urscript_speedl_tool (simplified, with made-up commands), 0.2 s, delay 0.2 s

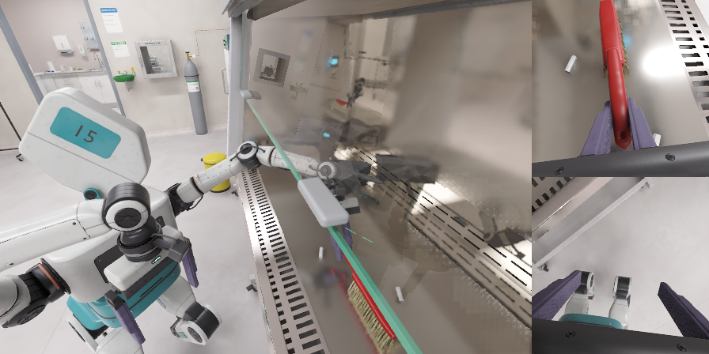R -227 481 316, 0 100 0, -53 0 -85, 128. L 209 581 528, 11 81 -57, -98 0 -19, 23. Camera 629, -2 49 87, 100 5 0

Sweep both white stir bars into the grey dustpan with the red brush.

right: speedl(in_tool([0.000, 0.000, 0.000, 0.00, 0.00, 0.00]), a=5)
right: rq_move(0)
left: speedl(in_tool([0.035, 0.035, -0.014, 0.22, 0.02, -0.34]), a=5)
left: rq_move(255)
